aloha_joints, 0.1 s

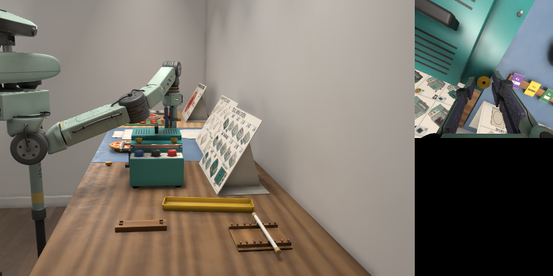R joints -36 108 -77 59 -81 110 -136, 468 566 174, 0 0 -100, -81 58 0, 33. Torso joints 617. Base. Camera 1209 -1003 473, -34 92 -20, 94 35 2
[-0.624, 1.882, -1.351, 1.028, -1.407, 1.913, -2.376, 0.28, 0.617, 0.000, 0.000, 0.000]

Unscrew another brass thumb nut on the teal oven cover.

[-0.622, 1.884, -1.357, 1.034, -1.401, 1.908, -1.820, 0.30, 0.618, 0.000, 0.000, 0.000]
